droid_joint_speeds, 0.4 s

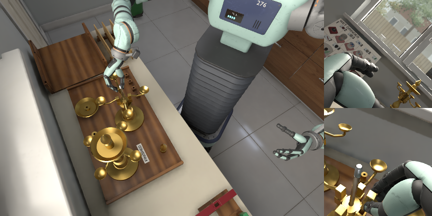R joints 37 66 -30 113 69 -84 115, 529 -284 227, 19 40 -90, 83 -55 -8, 6, tips 13 28 104, 17 49 105, 4 45 105. L joints -2 74 -25 106 20 42 108, 415 291 250, 17 -98 9, -98 -18 -9, 81, tips 13 10 103, 18 -89 104, 3 -89 105. Torso joints 284. Camera 807 71 829, -43 -24 -87, -53 85 2

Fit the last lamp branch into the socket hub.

[-0.03, -0.05, 0.00, 0.10, -0.06, -0.25, 0.62, 1.00, -0.003, 0.000, 0.002, 0.001, -0.003, 0.000, 0.001, 0.004, 0.004, 0.00, 0.00, 0.00, 0.00, 0.00, 0.00, 0.00, 0.00, 0.000, 0.000, 0.000, 0.000, 0.000, 0.000, 0.000, 0.000, 0.000, 0.000]
